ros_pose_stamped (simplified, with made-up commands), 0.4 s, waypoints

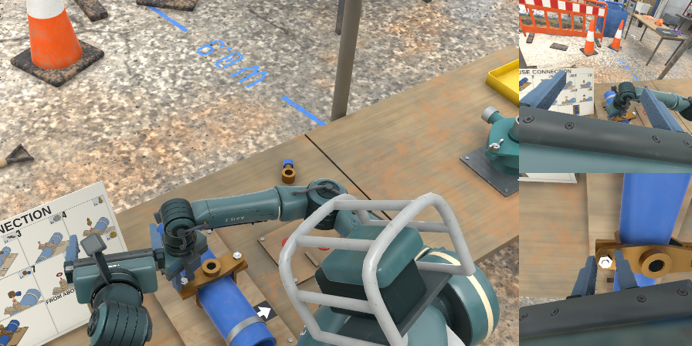R 462 130 146, 1 1 -100, 26 -97 0, 27. L 330 291 535, 90 -33 -29, -35 -94 -1, 110. Base. Camera -317 457 1327, 58 -39 -71, -54 -84 2
right_pose: {position: {x: 0.4615, y: 0.1295, z: 0.1463}, orientation: {x: -0.992, y: -0.129, z: -0.006, w: 0.002}}
right_gripper: {position: 0.0271}
left_pose: {position: {x: 0.3301, y: 0.2911, z: 0.5346}, orientation: {x: 0.790, y: -0.146, z: 0.587, w: 0.099}}
left_gripper: {position: 0.1100}
base: {forward: 0.0000, left: 0.0000, turn_left: 0.000}

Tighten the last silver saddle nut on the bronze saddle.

right_pose: {position: {x: 0.4612, y: 0.1297, z: 0.1462}, orientation: {x: -0.840, y: -0.542, z: -0.006, w: 0.001}}
left_pose: {position: {x: 0.3301, y: 0.2912, z: 0.5346}, orientation: {x: 0.790, y: -0.146, z: 0.587, w: 0.099}}
base: {forward: 0.0001, left: 0.0000, turn_left: 0.000}
